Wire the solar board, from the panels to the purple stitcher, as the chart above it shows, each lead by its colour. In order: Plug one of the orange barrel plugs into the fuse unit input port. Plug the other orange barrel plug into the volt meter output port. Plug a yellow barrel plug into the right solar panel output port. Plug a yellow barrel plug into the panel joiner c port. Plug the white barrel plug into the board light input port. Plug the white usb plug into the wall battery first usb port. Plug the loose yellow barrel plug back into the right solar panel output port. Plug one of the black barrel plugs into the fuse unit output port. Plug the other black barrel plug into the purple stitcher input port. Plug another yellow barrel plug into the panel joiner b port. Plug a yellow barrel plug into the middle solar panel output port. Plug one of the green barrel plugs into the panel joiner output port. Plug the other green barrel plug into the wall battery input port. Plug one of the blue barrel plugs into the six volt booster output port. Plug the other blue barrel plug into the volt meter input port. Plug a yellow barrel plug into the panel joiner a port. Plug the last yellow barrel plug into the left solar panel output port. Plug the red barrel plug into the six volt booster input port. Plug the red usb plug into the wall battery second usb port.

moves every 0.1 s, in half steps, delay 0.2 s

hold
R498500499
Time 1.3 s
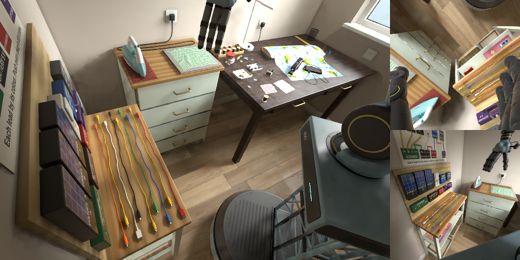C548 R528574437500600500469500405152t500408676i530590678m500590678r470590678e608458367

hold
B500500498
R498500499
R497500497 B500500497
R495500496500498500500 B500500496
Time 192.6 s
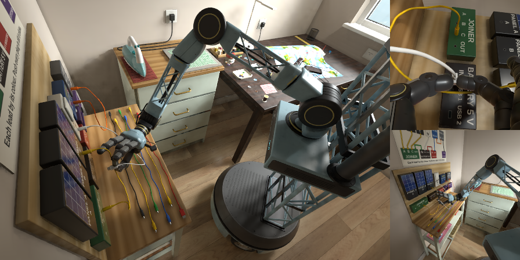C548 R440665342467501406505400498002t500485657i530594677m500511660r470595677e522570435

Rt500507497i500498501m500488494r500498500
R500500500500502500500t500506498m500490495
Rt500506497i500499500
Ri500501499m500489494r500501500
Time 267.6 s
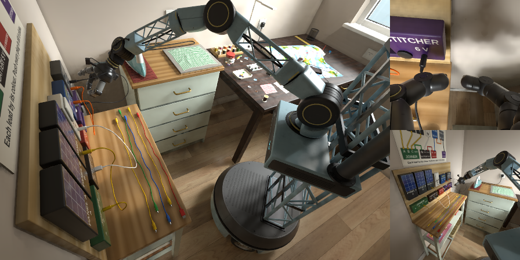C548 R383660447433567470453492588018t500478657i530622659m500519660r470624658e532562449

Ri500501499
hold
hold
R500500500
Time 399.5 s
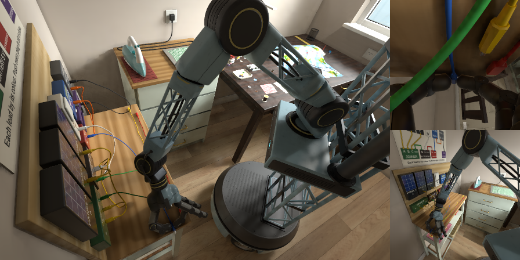C548 R500694300531579447589495545007t500482657i530622660m500512660r470620661e528540368

R505498504t500508496i500498502m500485490r500499501
R503490503t500512494i500494505m500481488r500495504
R503482500t500512493i500492506r500491507
R500472500t500511495i500491507m500485492r500492506
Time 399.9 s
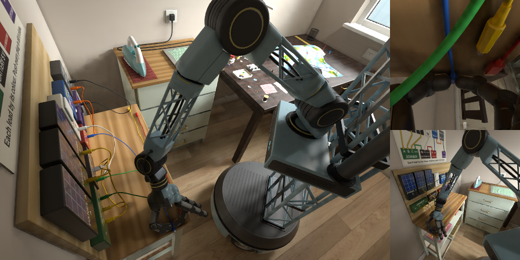C548 R500694300532579447589494545005t500482657i530620661m500510659r470621661e529539368

R500468500t500507497i500492506m500490495r500492506
R500466500i500493505m500491495r500492505
R500470500i500496502
R500482500r500497502
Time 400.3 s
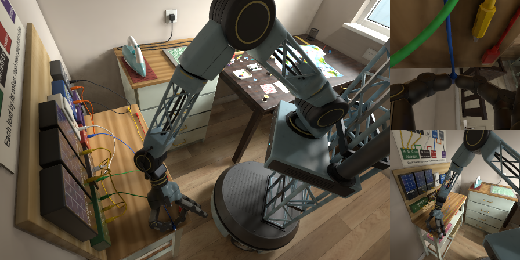C548 R500689300532578447589494545004t500483658i530611668m500510660r470612667e531536368

Rr500496502
hold
hold
Ri500505497r500508495
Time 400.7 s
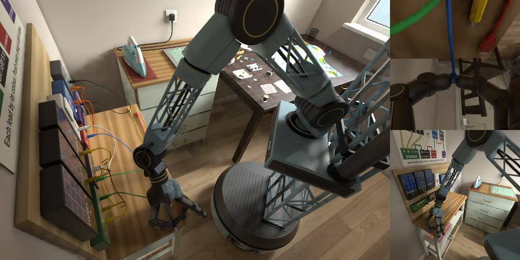C548 R500685300532578447589494545004t500483658i530602674m500510660r470604672e533533368

Rr500512492
Rr500512492
Ri500505497r500512491
Ri500505497r500512491
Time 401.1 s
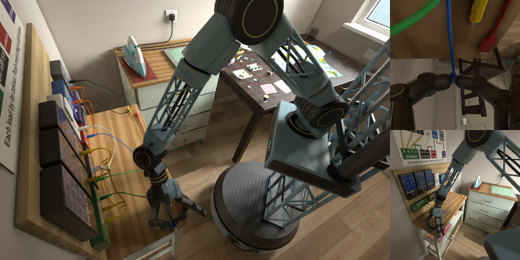C548 R500685300532578447589494545004t500483658i530604673m500510660r470612667e533533368

Ri500505497r500511491
Ri500505497
Ri500505497
hold
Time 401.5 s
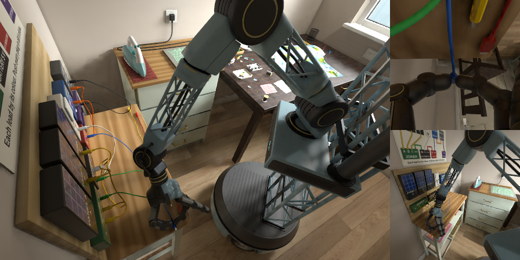C548 R500685300532578447589494545004t500483658i530609670m500510660r470625657e533533368

hold
R508498507500502500500
R518494516501504498500
R536486529500508497500
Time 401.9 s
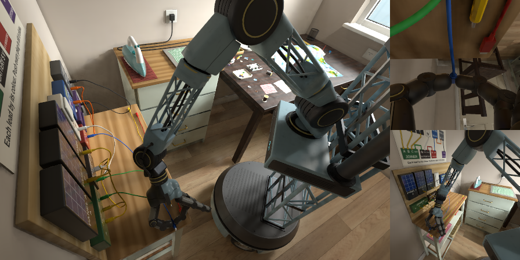C548 R501685300532578447589494545004t500483658i530612667m500510660r470626656e533533368

R548482539500512497500
R553476554501516496500
R551474566501520493500
R538474575499524492500
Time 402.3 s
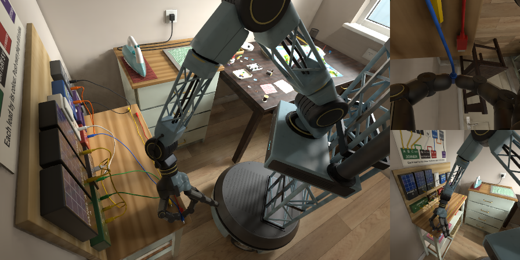C548 R509682307530578445592492538004t500483658i530612667m500510660r470626656e537528372

R520476581498528490500e524470566
R500478585498532487500
R485478588498534485500
R478480589495534485500
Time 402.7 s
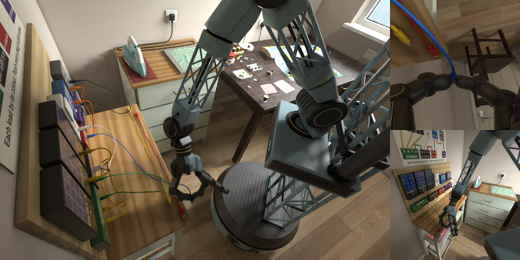C548 R515676326521576438598485516004t500483658i530613667m500510660r470626656e544518388

R478480589495534485500
R472478587495534485500
R466474582493532483500
R456472578492532482500
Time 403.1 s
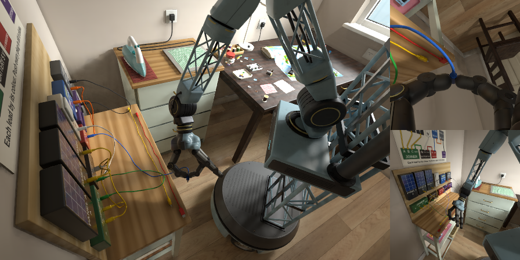C548 R511672343514572432597476494004t500483658i530613667m500510660r470626656e547516397

R448468572492532482500
R439462564490530481500
R430458559489530482500
R426458558487530481500
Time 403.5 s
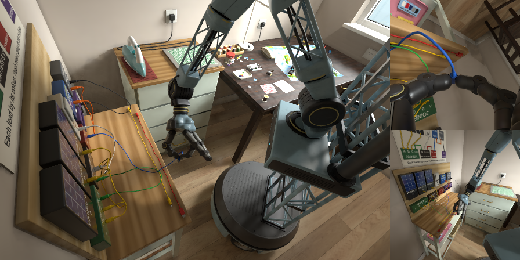C548 R499663360504566425587460470004t500483658i530613667m500510660r470626656e549515407

R426458558487530481500
R426458558487530481500
R426456558486530480500
R427456556484528478500
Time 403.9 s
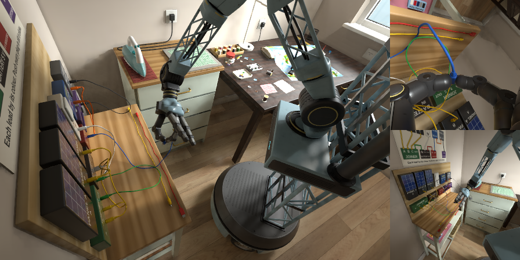C548 R483654373496559419572445456004t500483658i530613667m500510660r470626656e549517412

R426458555483526480500
R423460552483526480500
R421462545483524480500
R414464531485522481500
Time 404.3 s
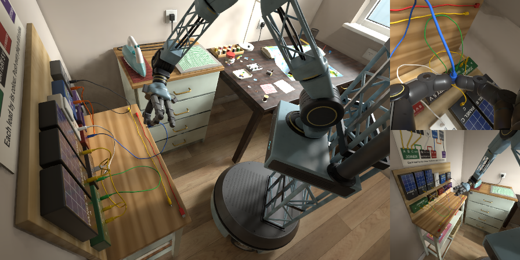C548 R469645384489552415554432451004t500483658i530613667m500510660r470626656e547520416

R409466519485520484500
R404468504488516487500
R400472493489514488500
R403476484489512491500e468542504
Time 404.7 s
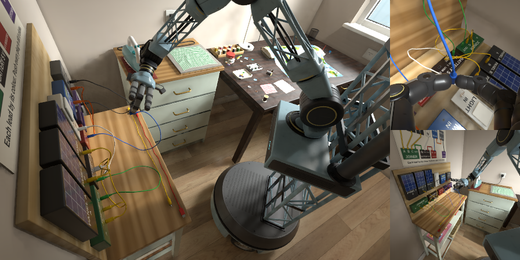C548 R447637390482544412534419453004t500483658i530613667m500510660r470626656e540529420

R411480483491510492500
R422486480492508493500
R433490473494506498500
R446496474
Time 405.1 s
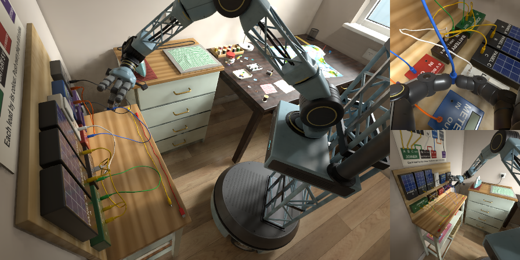C548 R428632387480540411525414456004t500483658i530613667m500510660r470626656e533538420

R462498480
R475500483
R484500488
hold
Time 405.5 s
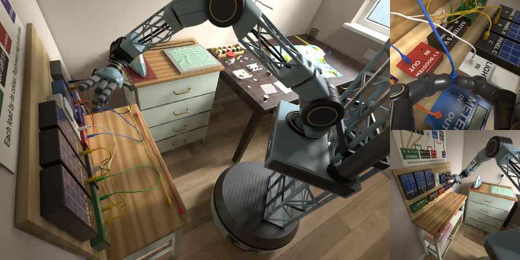C548 R420631383479539410524413457004t500483658i530613667m500510660r470626656e529543418

hold
hold
R498500499
hold
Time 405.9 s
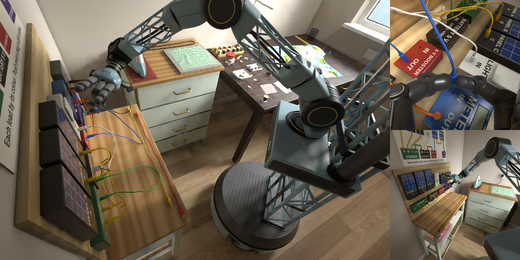C548 R418631382478538410524413457004t500483658i530613667m500510660r470626656e528544417

R496498499
R490496499500496497500
R480494499500492494500
R467494498499490492500
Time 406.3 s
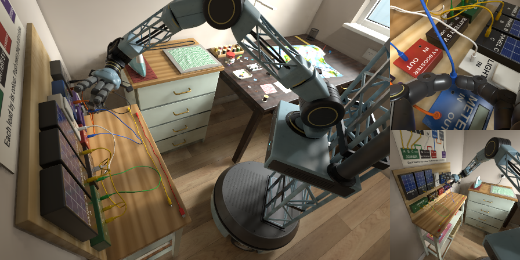C548 R417631382478538410525413457004t500483658i530613667m500510660r470626656e528544417

R464494495499492492500
R470496495500494494500
R480496493500496497500
R485498493
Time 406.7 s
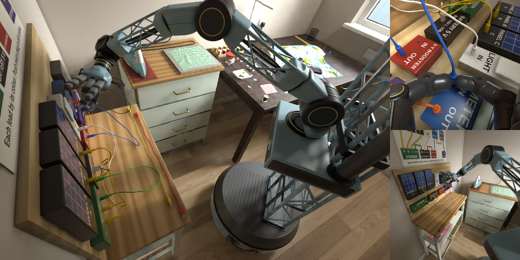C548 R410630381487540409522412458004t500483658i530613667m500510660r470626656e521555416

R490500494
R493500496
R494500498
hold
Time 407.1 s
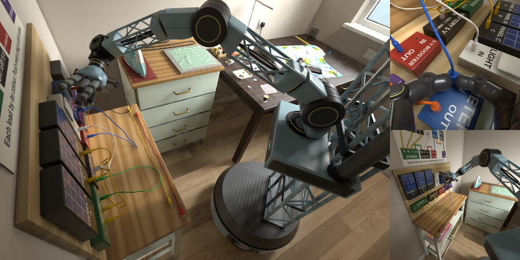C548 R408630380488540409522412459004t500483658i530613667m500510660r470626656e520558416

hold
hold
hold
hold
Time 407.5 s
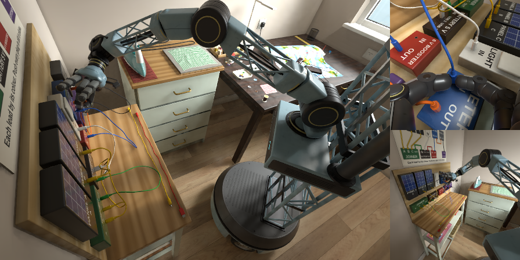C548 R408630380488539409522412459004t500483658i530613667m500510660r470626656e520558416

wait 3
Rt500500501i500510492m500505500r500499501
R500500500t500496500m500510499
R501500498500502503500t500494501i500509492m500513500
R503500500500508506500t500493500i500505495m500508500
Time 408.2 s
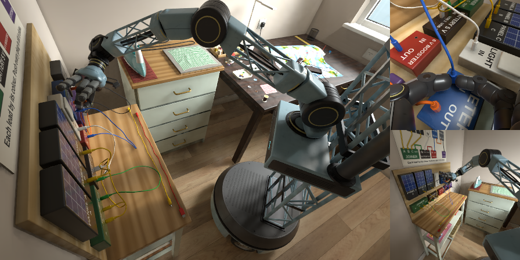C548 R408630380488539409522412459005t500483658i530617664m500512660r470626656e520558416

R504502498499514510500m500502501
R507504495498518511500
R505504494499522513500m500498500
R505504494499522513500t500501500
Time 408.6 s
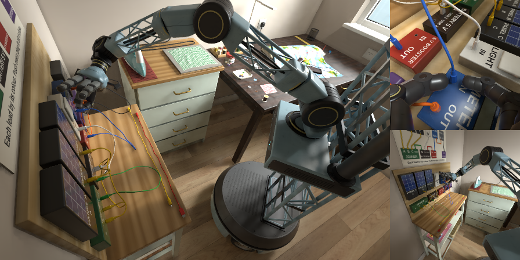C548 R408630379479538410524412458021t500477658i530624657m500521660r470625657e524551416

R505504497502516510500
R504504498502510507500t500502500
R503500500500506503500
hold
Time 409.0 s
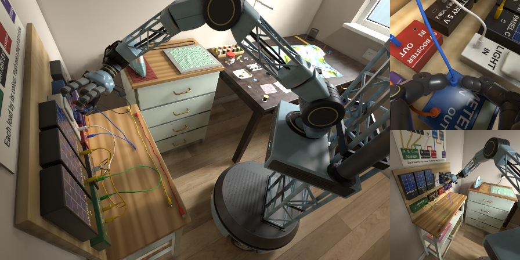C548 R409631379465536413525414455020t500477658i530624657m500520660r470625657e528544416

R500500500
hold
hold
hold
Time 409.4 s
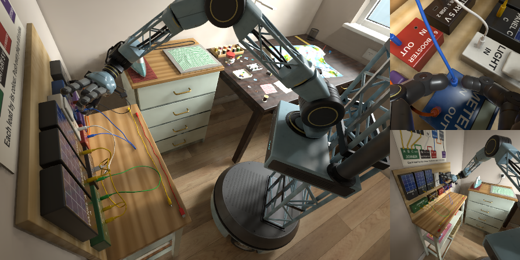C548 R409631379462535414524415454019t500478658i530624657m500520660r470625657e529542416

Rt500503500m500497500
Rt500504500m500495500
Rt500504500m500495500
Rt500504500m500495500
Rt500504500m500495500
Rt500499500m500499500
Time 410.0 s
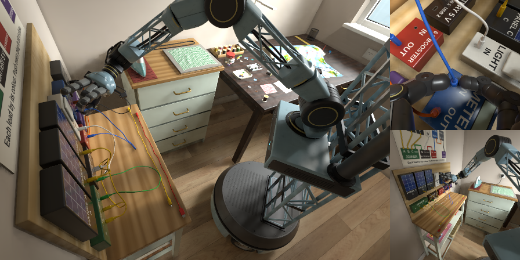C548 R409631378462535414524415454011t500481658i530624657m500515660r470625657e529542416

Rt500503497i500497503m500492495r500497502
Rt500508494i500495504m500484490r500494505
Rt500512493i500492506m500480487r500493506
Rt500513493i500492506m500480488r500492506
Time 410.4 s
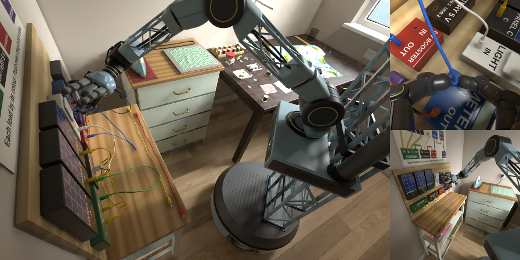C548 R409631379462535414524415454009t500482658i530624657m500514660r470624657e529542416

Ri500492506r500492506
Ri500492505m500480488r500492506
Ri500492505r500492505
Ri500492505r500492505
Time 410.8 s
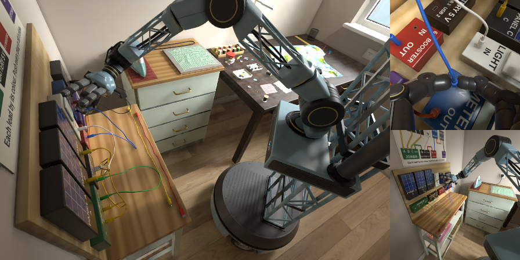C548 R409631378463535414524415454006t500483657i530615664m500512659r470615665e529542415

Ri500493504r500492505
Ri500506496r500510493
Ri500512492
Rr500512492
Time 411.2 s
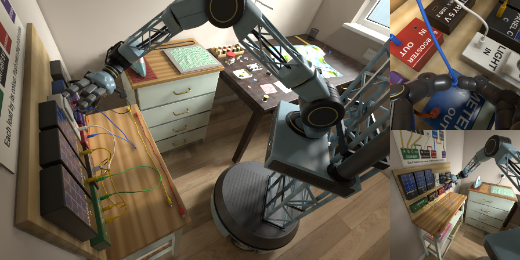C548 R409631378463535414524415454006t500483657i530605671m500512659r470605671e529542415

Ri500509494r500512491
Ri500506495r500510492
Ri500506496r500505495
Ri500505496r500504496
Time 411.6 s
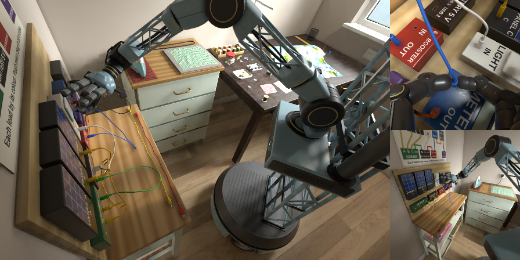C548 R409631378463535414524415454006t500483657i530617663m500512659r470620661e529542415

hold
hold
hold
hold
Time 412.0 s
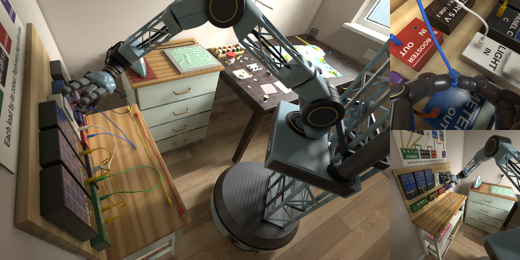C548 R409631378463535414524415454006t500483657i530624658m500512659r470626655e529542415

R499498502
R496498499
R493498496
R490500494
R488500492
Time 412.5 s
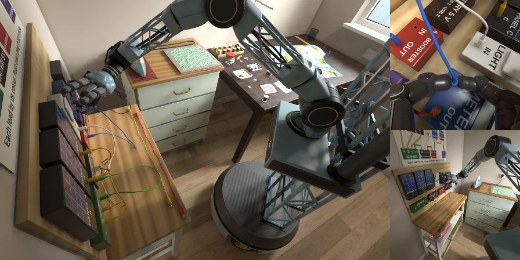C548 R409631378463535414524415454005t500484656i530624657m500512659r470627655e528542415

R487500491
R488500492
hold
hold
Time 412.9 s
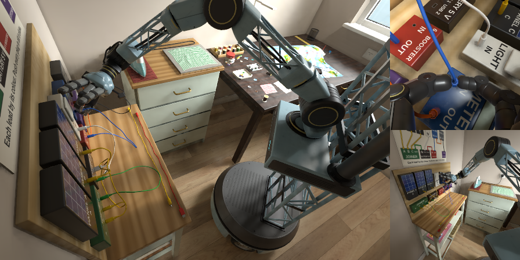C548 R407631378462535414524415454005t500484656i530624657m500513659r470627655e528544415

R497500497
R502498501
R503498503
R503498503
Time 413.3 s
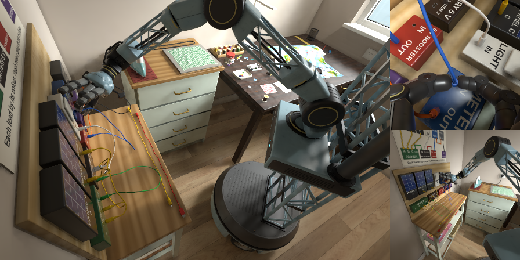C548 R407631378462535414524415454005t500484656i530624657m500512659r470627655e528543415

R503500503
hold
hold
hold
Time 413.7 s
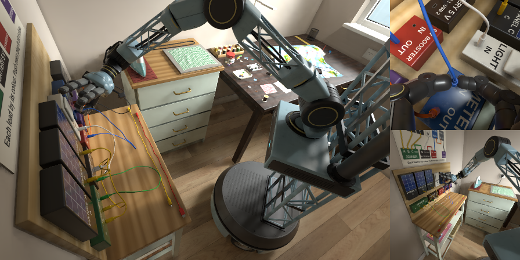C548 R408631378463535414524415454005t500484656i530624657m500512659r470627655e528543415

hold
Rt500496502i500501500m500506501r500498502
R500500500t500492502m500510501
R500498500t500492502m500511500e502500507
Rm500507500
R506496505t500499500m500501500
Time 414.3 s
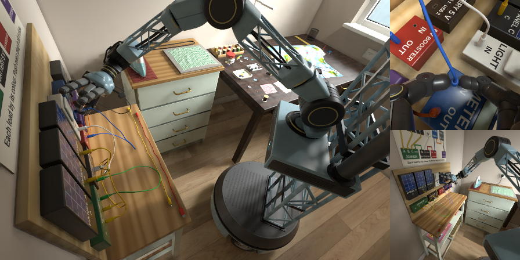C548 R408631378463535414524415454015t500480658i530625657m500519660r470625656e528543415

R515498510m500498500
R527496518
R536494526
R546488529m500499500
